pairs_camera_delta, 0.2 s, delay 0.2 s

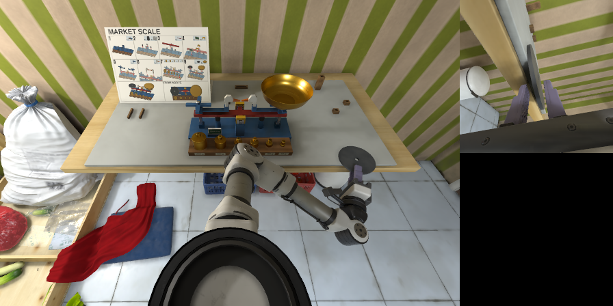R 435 64 675, 42 -72 56, -1 -61 -79, 24. Base. Head 0 52. Camera 586, 0 -61 -79

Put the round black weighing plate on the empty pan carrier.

position x=+0 y=+1 z=-1 grip=-21 | base forward=+0 left=+0 turn_left=+0.0 | head pan=-0.1 tilt=+0.0
